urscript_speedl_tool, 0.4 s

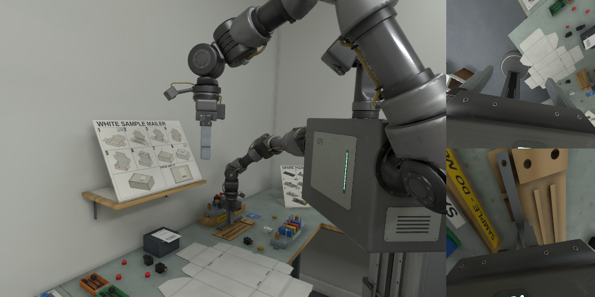R 57 572 1384, 0 100 0, 79 0 -62, 16. L -41 83 630, 0 100 0, -8 0 100, 110. Camera 605, 0 12 99, 100 -3 0

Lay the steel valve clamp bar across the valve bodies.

speedl(in_tool([0.015, 0.040, -0.150, 0.00, 0.00, 0.00]), a=5) # right
rq_move(235) # right
speedl(in_tool([0.000, 0.000, 0.000, 0.00, 0.00, 0.00]), a=5) # left
rq_move(0) # left
